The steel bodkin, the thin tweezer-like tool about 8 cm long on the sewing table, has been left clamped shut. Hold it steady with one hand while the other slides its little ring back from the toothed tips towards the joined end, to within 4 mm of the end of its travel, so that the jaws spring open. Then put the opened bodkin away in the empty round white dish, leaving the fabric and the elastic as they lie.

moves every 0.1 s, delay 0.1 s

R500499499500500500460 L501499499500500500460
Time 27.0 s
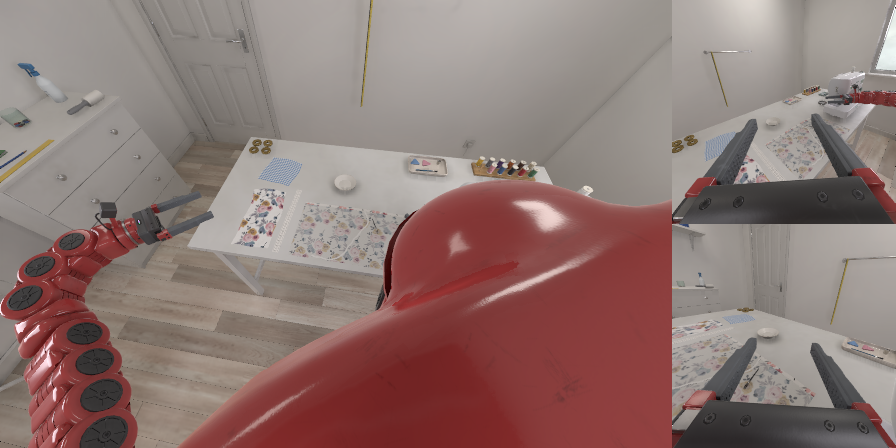C557 R574668376451510587587504549080e582651275 L416615343578513561563494422080e387610258

R492504495496502499460 L505502499502501501460
R477513488491504498460 L511506501504503504460
R465522485486505497460 L517511501506505506460
R461529487483505496462 L519513502508506507462
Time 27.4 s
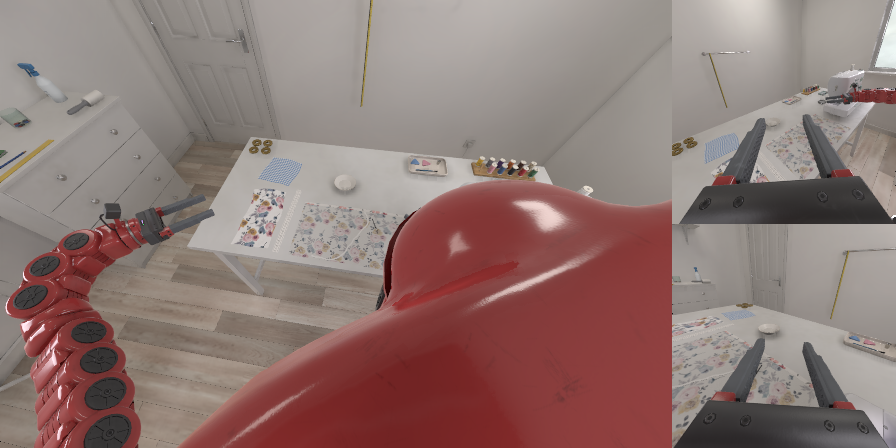C557 R567673373455521587589506544034e580650269 L419618344579514559560500420033e389611260

R464533493481504494500 L521514502508506507500
R467536499481504493500e498481503 L522514503508506507500
R471537502481505492500e499481512 L522515503508506507500
R473538503482506491500e498481518 L523515503508506507500
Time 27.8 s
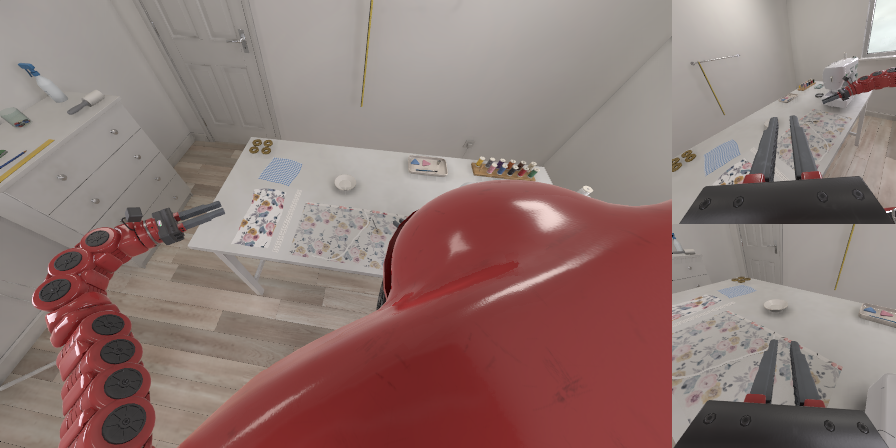C557 R557684373461540583592509539018e579644268 L425622345582514556554511417016e393615264

R476535503484507491500e497484522 L520514502507506506500
R478531503486507491500e494489523 L519512502507505506500
R482528503488508492500e490499521 L517512501507505506500e505502507
R486524503490508492500e483512515 L518512502507505506500e503498505
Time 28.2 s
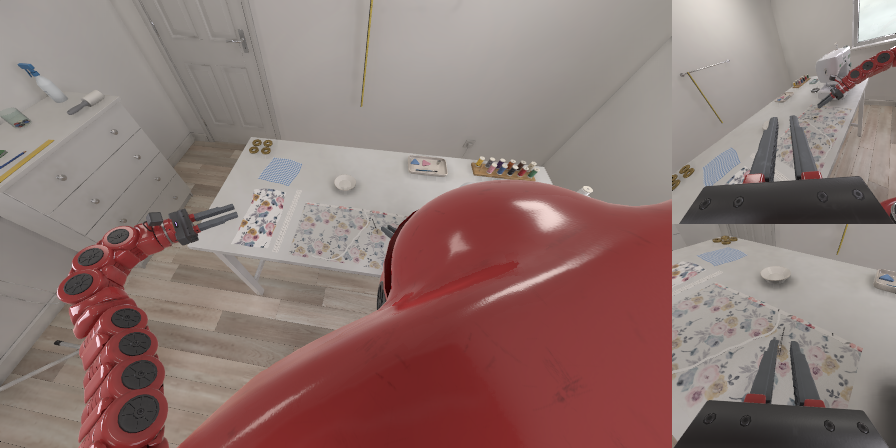C557 R549696374472558576595505531018e577640275 L432627346584516552548522415016e397618267

R491520504492508493500e476524509 L520513502507505506500e503498506
R497514504495507494500 L521515501507506507500
R502509503496506496500 L521514501508506507500
L520514501508505507500
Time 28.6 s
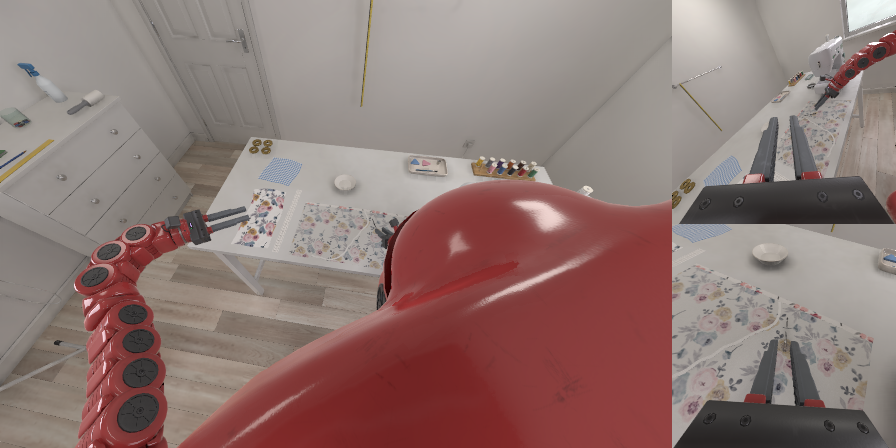C557 R547702375482565574597501523018e570647277 L438632347586518547541532414016e399618269

R501501500499502499500 L518512501507505506500
R501500499 L512508500505503504500
L507504500
hold
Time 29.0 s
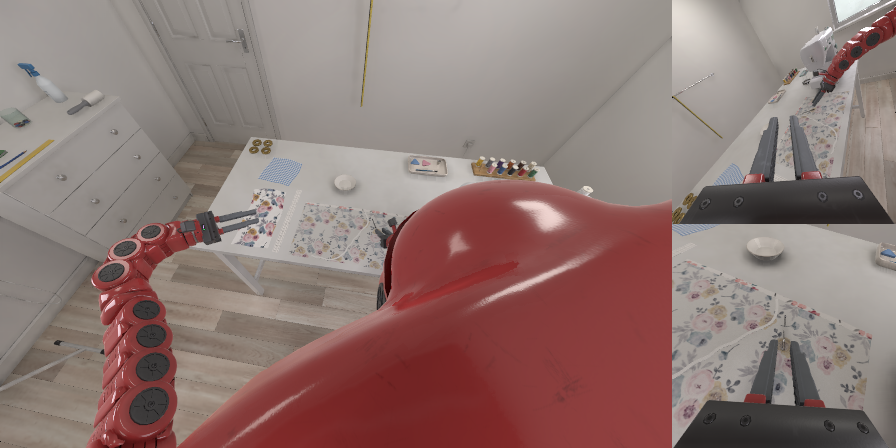C557 R547702375484566573598500522018e569648277 L443636348587519545535540415016e402620271

hold
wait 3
L501498498
R500498498 L501497497
hold
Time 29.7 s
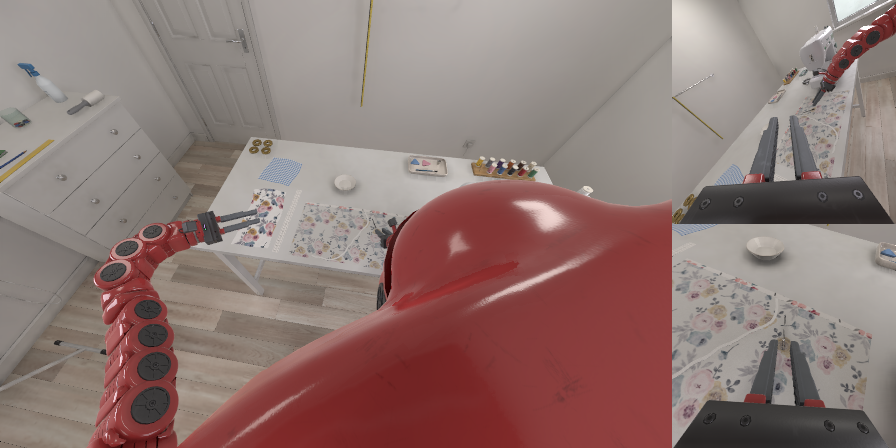C557 R547702375484566573598500522018e569648277 L443636348587519545535540415016e402620271

hold
hold
hold
R500508504500499500500
R500516509
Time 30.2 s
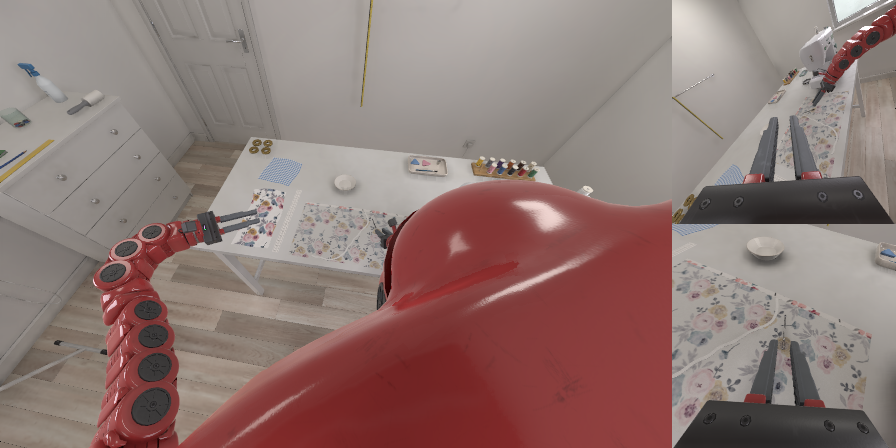C557 R547702375484566573598500522018e569648277 L443635347587519545535540415016e402620271

R499519511
R499516509
R499509505500500499500
R499505502
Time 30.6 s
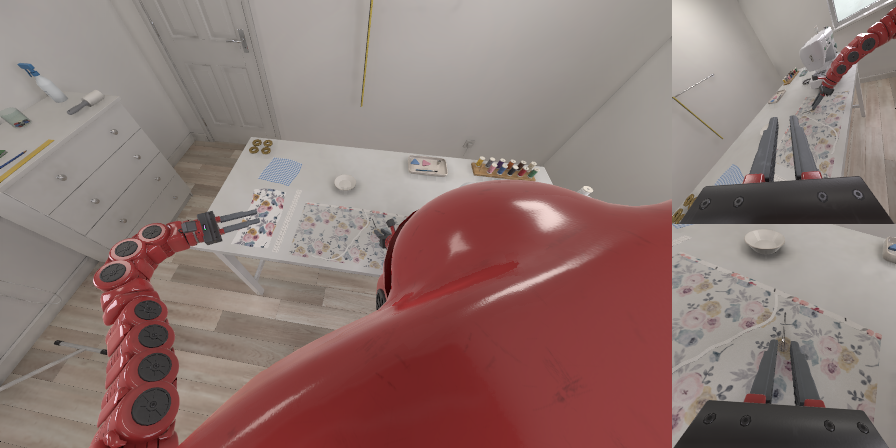C557 R546708379483566573597500523018e568651281 L443636347587519545535540415016e402620271

hold
R501500500
hold
hold
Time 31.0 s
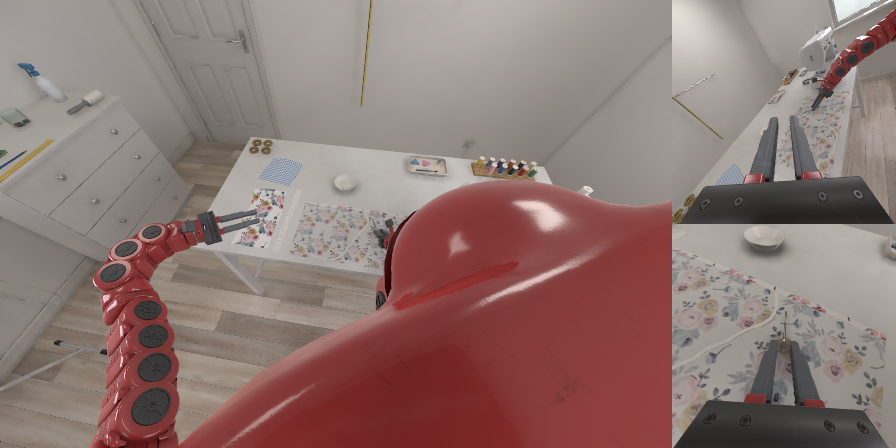C557 R546709379483566573597500523018e567652281 L443635347587519545535540415016e402620271

R500499499500500500482
R500499499
hold
hold
hold
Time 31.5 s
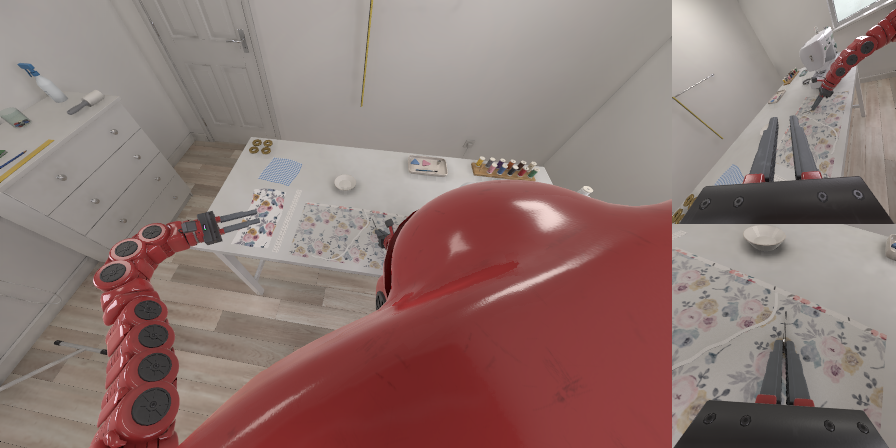C557 R546709379483566573597500523004e567652281 L443635347587519545535540415016e402620271

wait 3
R497494498499498502500 L514509500505504505500
R492489496498495504500 L528519502510507509500
R483481492496491507500e513482506 L539527504515510513500
R473475488494487510500e511483506 L542529505516511514500
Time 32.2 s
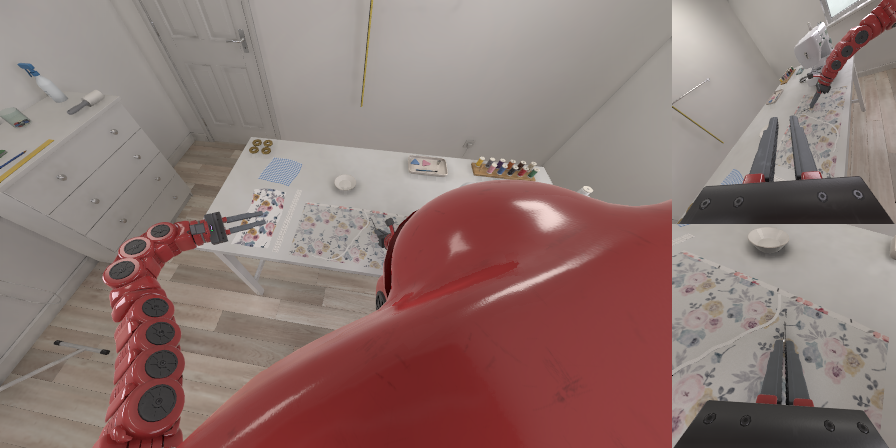C557 R543706378476568570596505528003e570649282 L452642349589523540524552418016e407623274

R465471484494484512500e508487504 L542529505517511514500
R459470481494481514500e505493504 L541529505516511514500
R457469478495480515500e502499504 L541529505516511514500
R458470476495480515500e500502504 L541530505516511514500
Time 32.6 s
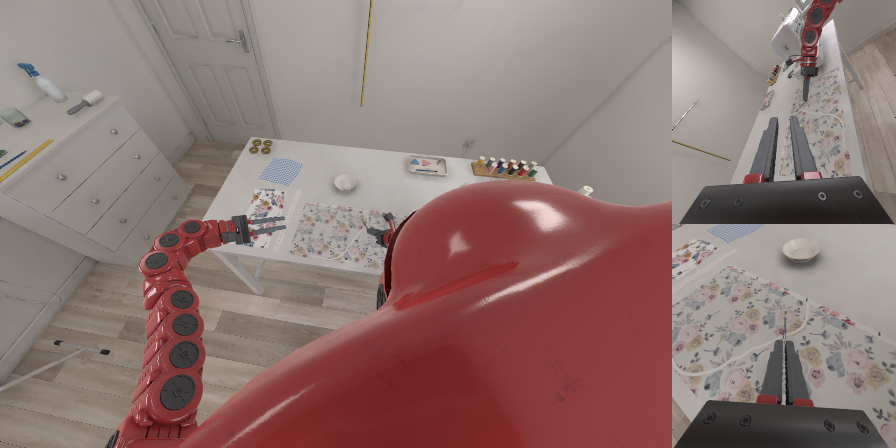C557 R532698373457567560588519543003e572645283 L464651350589529535507567426016e416626279

R459470475496480515500e498505506 L541530504517511514500
R460469475497480515500e497506508 L540530504517511514500
R461469474497480515500e496508509 L539529505517510514500
R461469473498480514500e495508511 L539529504517510514500
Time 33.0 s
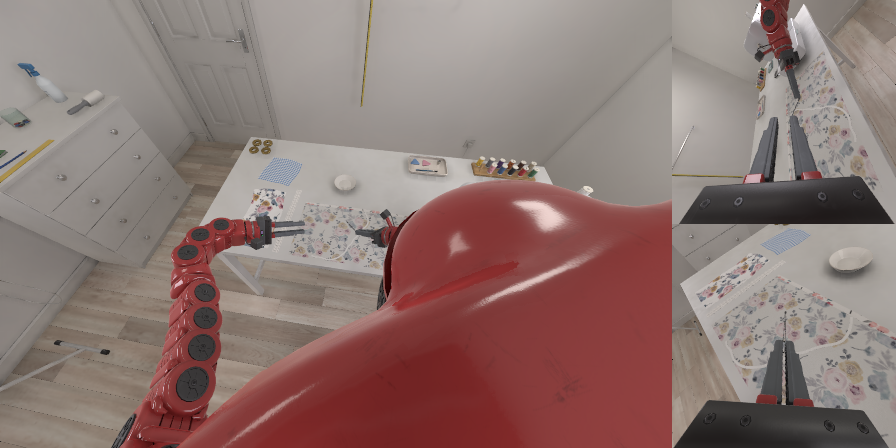C557 R519688365435560545573534559004e571647284 L477661352588537529487580441016e425628284

R462468473498480514500e493509512 L539528505517510514500
R464469473498481514500 L538526506517509514500
R470474476498484512500 L532522505514508512500
R478481481498487510500 L525517504512506510500
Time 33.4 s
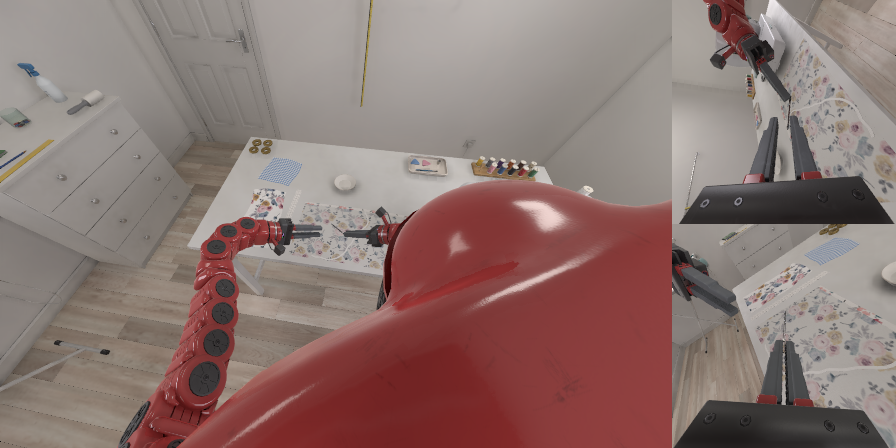C557 R507679357419550529553545572004e569649287 L490670354585544527468586460016e434629287

R487487488 L516510503508504507500
R493493493 L510506501505502505500
L505502500503501502500
L503500500502500501500
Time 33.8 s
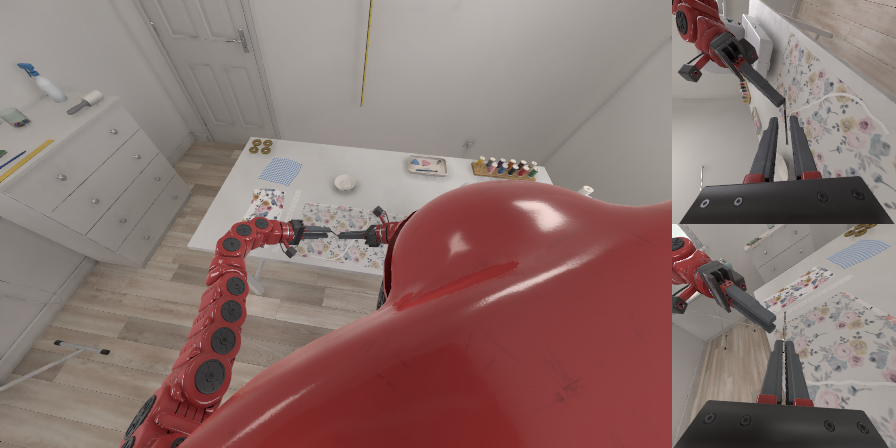C557 R503676354414546523546549574004e568650289 L494674355584548527461586468016e437629288

L501499499
hold
hold
hold
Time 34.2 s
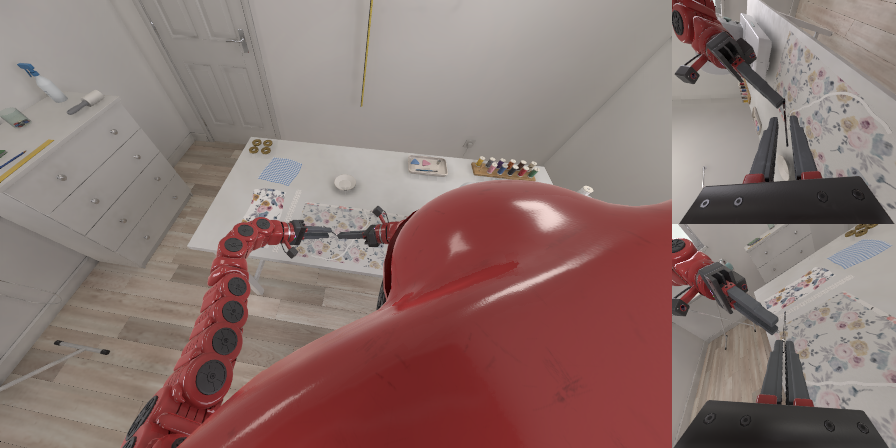C557 R503676354414546523546549574004e568650289 L495674356583548528461586468016e438630288

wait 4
L499498498
hold
hold
hold
L508504500
L515509502499500500500
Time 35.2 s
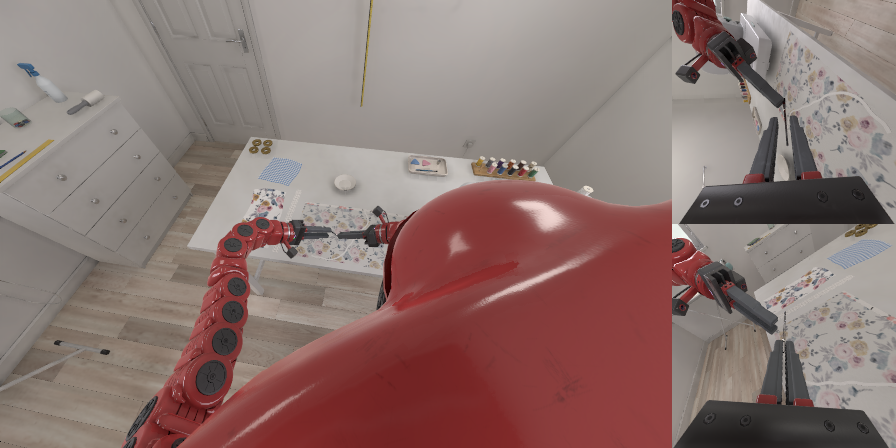C557 R503676354414546523546549574004e568650289 L495674356583548528461586468016e438630288

L518510502
L515508501
L511505500
L506502499
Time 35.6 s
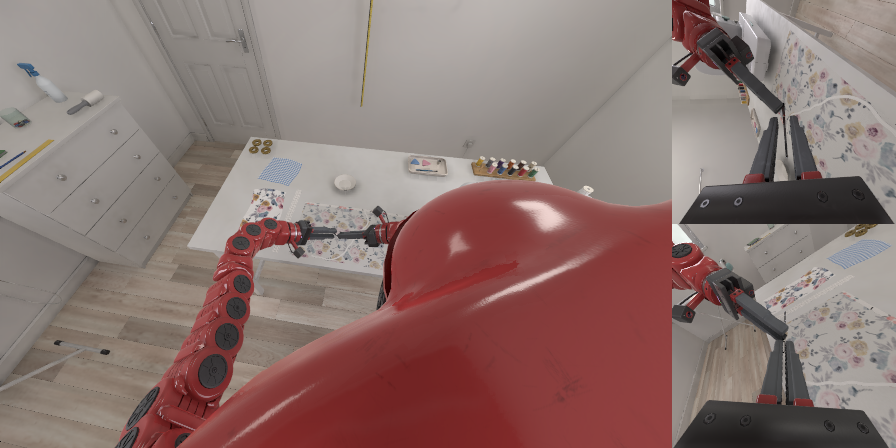C557 R503676354414546523546549574004e568650289 L500677357583548527461586467016e440630290

hold
hold
L500499498500500500497
hold
hold
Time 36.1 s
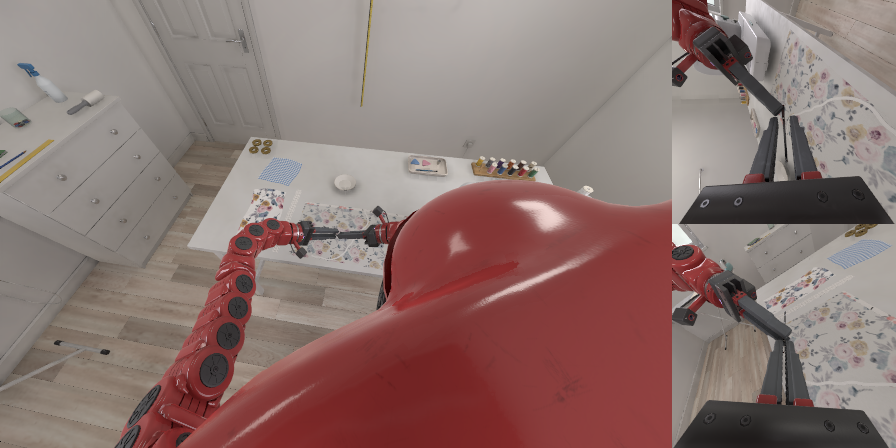C557 R503676354414546523546549574004e568650289 L501678357583548527461586467013e440630290

L500499499501500500497
hold
L500499498500500500497
hold
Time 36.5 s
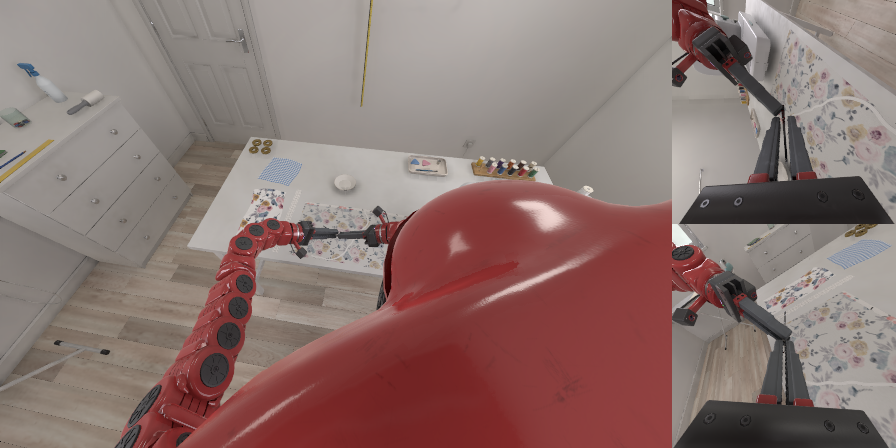C557 R503676354414546523546549574004e568650289 L501678357583548528461586468005e440631290

L500499498500500500497
hold
hold
L499498499
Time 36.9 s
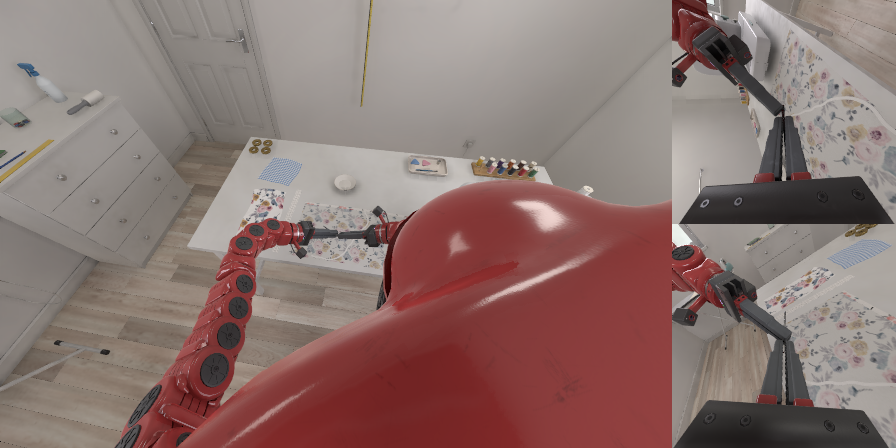C557 R503676354414546523546549574004e568650289 L501678357583548527461586467003e440631290

L497498500
L494498502500500500507
L491497504
L489497505
L489497506500500500507
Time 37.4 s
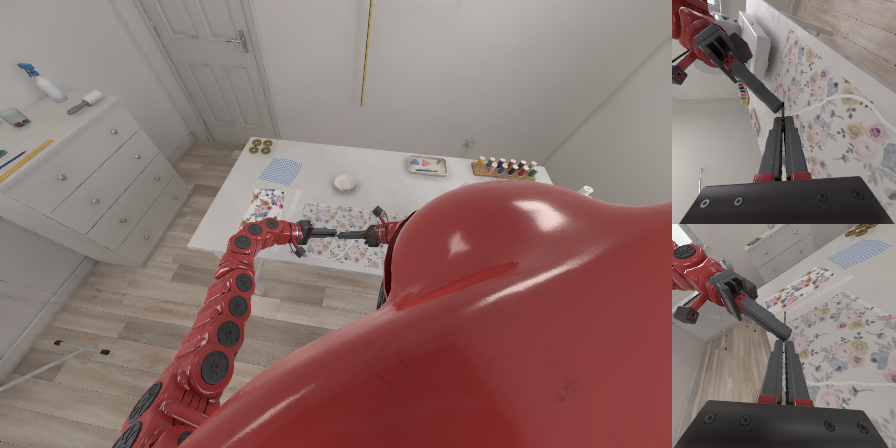C557 R503676354414546523546549574004e568650289 L499677358583548527461586467004e438630292

L489497506
L490497505
L492497504
L494496503
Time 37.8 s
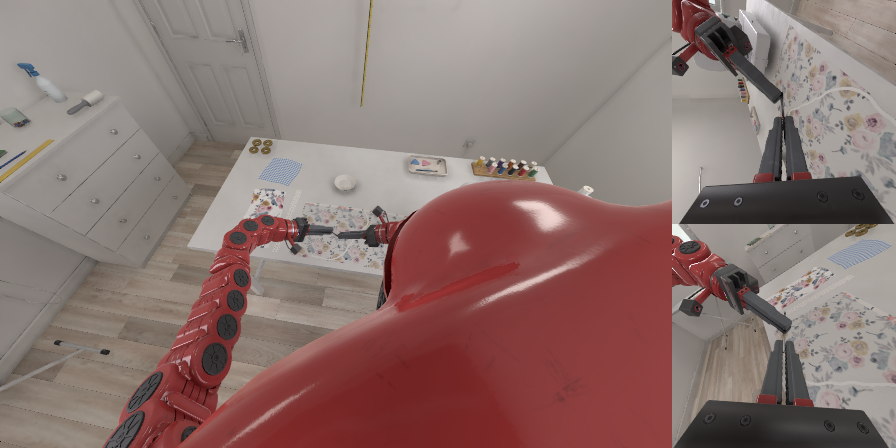C557 R503676354414546523546549574004e568650289 L496677360584548527461586467004e436629294

L495497502
hold
L498498500
hold
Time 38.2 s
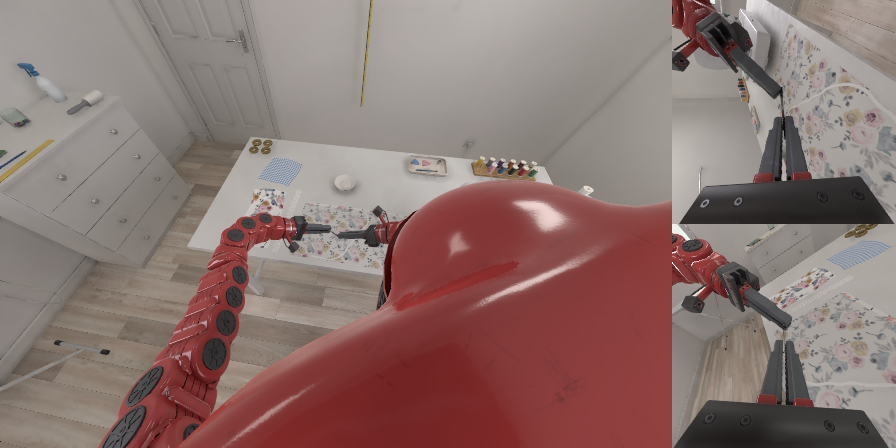C557 R503676354414546523546549574004e568650289 L495677361584548527461586467004e435628295

hold
R501499497500499500518
hold
hold
R500499498500500499500
